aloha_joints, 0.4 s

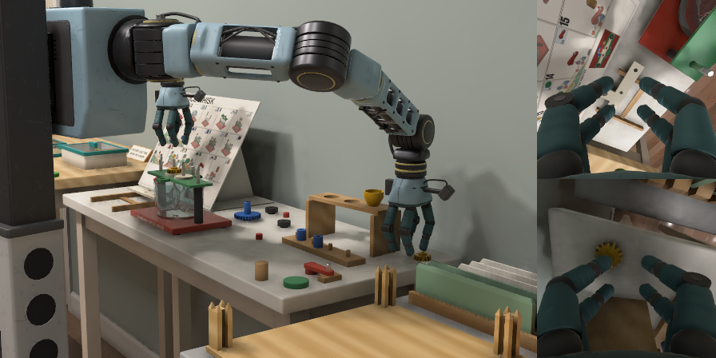R joints 93 67 -123 77 -81 61 4, 474 -472 31, 0 0 -100, -100 -6 0, 30, tips 19 -23 132, 19 23 131, -19 23 131, -19 -23 131. L joints 106 56 -112 108 -84 79 -111, 460 236 171, 0 0 -100, -95 -33 0, 26, tips 18 21 131, 19 -21 131, -19 -21 131, -19 21 131. Torso joints 716. Base. Camera -755 -1330 430, 69 70 -18, 71 -70 0
[1.856, 0.978, -1.947, 1.888, -1.466, 1.384, -1.939, 0.23, 0.018, 0.021, 0.131, 0.019, -0.021, 0.131, -0.019, -0.021, 0.131, -0.019, 0.021, 0.131, 1.621, 1.164, -2.140, 1.339, -1.422, 1.064, 0.075, 0.27, 0.019, -0.023, 0.132, 0.019, 0.023, 0.131, -0.019, 0.023, 0.131, -0.019, -0.023, 0.131, 0.716, 0.000, 0.000, 0.000]

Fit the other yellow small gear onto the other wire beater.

[1.856, 0.978, -1.947, 1.889, -1.466, 1.385, -1.938, 0.23, 0.018, 0.021, 0.131, 0.019, -0.021, 0.132, -0.019, -0.022, 0.131, -0.019, 0.021, 0.131, 1.611, 1.098, -2.107, 1.244, -1.378, 1.104, -0.043, 0.37, 0.019, -0.029, 0.132, 0.019, 0.029, 0.131, -0.019, 0.029, 0.131, -0.019, -0.029, 0.131, 0.717, 0.000, 0.000, 0.000]
